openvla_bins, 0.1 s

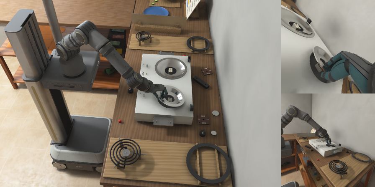R 106 15 1375, 19 62 76, 96 -28 -1, 7, tips 12 27 105, 18 46 105, 3 47 104. Base. Camera 1140, 0 -67 -74

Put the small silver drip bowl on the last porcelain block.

127 129 129 128 127 131 0 128 128 128 128 128 128 127 129 128 128 128 128
